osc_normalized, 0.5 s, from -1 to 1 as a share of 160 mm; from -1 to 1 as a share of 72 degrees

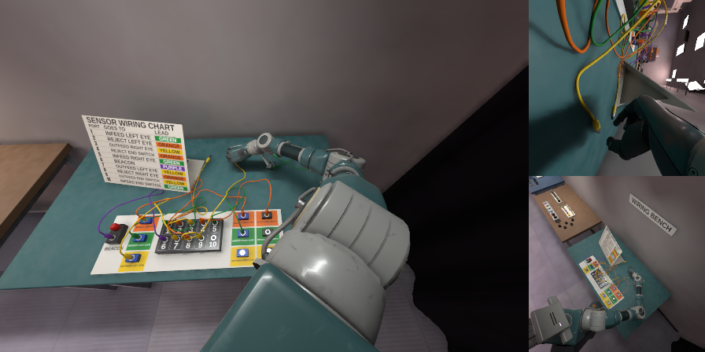R 568 -431 53, 74 -24 -63, 31 95 0, 12, tips 15 28 124, 15 66 126, 6 44 75, -10 40 66, -21 39 59. Base. Head -53 55. Camera 96 -64 706, 35 -45 -82, -80 -61 0

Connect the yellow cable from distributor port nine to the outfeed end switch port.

[-0.018, 0.015, -0.192, 0.042, -0.016, -0.007, 0.62, 0.000, -0.028, 0.000, 0.001, 0.032, 0.000, 0.000, 0.000, 0.000, 0.000, 0.000, 0.000, 0.000, 0.000, 0.000, 0.000, 0.000, 0.000, 0.000, 0.000]
